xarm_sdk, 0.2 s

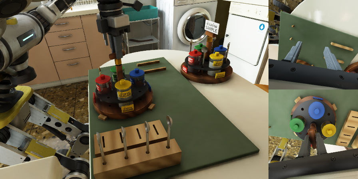R 417 -77 195, 0 0 -100, 55 -83 0, 15. L 385 203 153, 0 0 -100, 97 26 0, 59. Base. Camera 464 -627 400, -1 85 -53, 100 -5 -8
right.set_servo_cartesian([416.7, -76.8, 195.3, -180.0, -0.4, 33.7])
right.set_gripper_position(116)
left.set_servo_cartesian([385.4, 203.3, 153.5, 179.9, -0.2, 105.1])
left.set_gripper_position(460)
base.move(0.0, 0.0, 0.0)

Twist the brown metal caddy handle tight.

right.set_servo_cartesian([416.3, -77.6, 194.4, -180.0, -0.4, 4.7])
right.set_gripper_position(0)
left.set_servo_cartesian([385.6, 202.9, 153.6, 179.9, -0.2, 105.1])
base.move(-0.1, 0.0, 0.0)
